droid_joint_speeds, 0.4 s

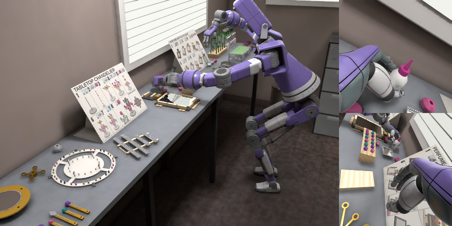R joints 148 74 -83 116 107 -74 1, 471 -231 203, 0 0 -100, 71 70 0, 35, tips 15 22 125, 23 71 125, 6 72 126, -10 40 66. L joints 111 36 -80 54 135 -28 11, 764 136 57, 12 -87 -47, -99 -13 0, 30, tips 15 -22 124, 21 -66 125, 4 -68 125, -13 -67 121. Torso joints 255. Base. Camera 307 2100 827, 18 -88 -45, -98 -19 -3

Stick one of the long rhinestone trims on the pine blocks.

[0.00, 0.00, 0.00, 0.00, 0.00, 0.00, 0.00, 0.64, 0.000, 0.000, 0.000, 0.000, 0.000, 0.000, 0.000, 0.000, 0.000, 0.000, 0.000, 0.000, 0.00, 0.00, 0.00, 0.00, 0.00, 0.00, 0.00, 0.63, 0.000, 0.043, 0.008, -0.002, -0.028, 0.005, -0.001, -0.020, 0.004, 0.000, -0.012, 0.001, 0.000, 0.000, 0.000, 0.000]
